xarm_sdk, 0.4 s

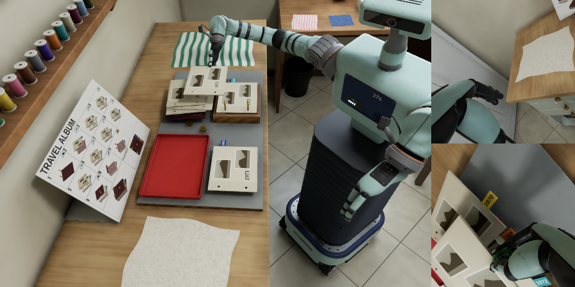R 342 -584 1030, 66 75 0, 9 -8 -99, 0, tips 14 36 104, 20 46 105, 5 45 105. L 497 258 1205, 0 0 -100, -100 0 0, 81, tips 13 10 103, 18 -89 104, 3 -90 105. Base. Camera 903 391 1798, -32 -58 -75, -82 56 -8
right.set_servo_cartesian([342.4, -584.1, 1030.0, -90.0, -6.9, -41.3])
right.set_gripper_position(0)
right.move_thumb(14.4, 36.1, 103.9)
right.move_index(20.2, 46.0, 105.3)
right.move_middle(5.4, 44.6, 104.7)
left.set_servo_cartesian([497.1, 258.4, 1205.3, 179.9, 0.0, -89.9])
left.set_gripper_position(850)
left.move_thumb(12.7, 10.3, 103.3)
left.move_index(17.8, -89.0, 104.3)
left.move_middle(3.5, -89.5, 105.2)
base.move(0.0, 0.0, 0.0)

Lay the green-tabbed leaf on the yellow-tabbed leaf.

right.set_servo_cartesian([371.6, -631.7, 991.4, -90.1, -6.7, -43.3])
right.move_thumb(21.0, 81.0, 63.0)
right.move_index(12.5, 18.3, 87.4)
right.move_middle(2.6, 20.5, 86.6)
left.set_servo_cartesian([497.4, 258.5, 1205.2, 179.9, -0.1, -89.9])
